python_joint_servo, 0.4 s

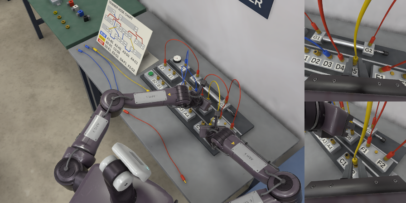R joints 115 47 -124 114 -35 -21 129, 594 -128 95, 66 26 -70, 35 -94 -1, 12. L joints 98 4 -109 62 -44 -13 130, 727 -64 96, 66 -23 -71, -33 -95 0, 12. Torso joints 640. Base. Camera -191 -251 1333, 52 28 -80, 43 -90 -4
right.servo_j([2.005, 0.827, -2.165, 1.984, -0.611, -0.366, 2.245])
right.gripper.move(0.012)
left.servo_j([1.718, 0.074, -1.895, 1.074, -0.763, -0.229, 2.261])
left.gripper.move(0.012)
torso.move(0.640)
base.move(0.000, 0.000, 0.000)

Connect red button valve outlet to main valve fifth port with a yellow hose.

right.servo_j([1.967, 0.819, -2.174, 1.965, -0.577, -0.383, 2.221])
right.gripper.move(0.000)
left.servo_j([1.678, 0.059, -1.906, 1.042, -0.740, -0.235, 2.243])
left.gripper.move(0.000)
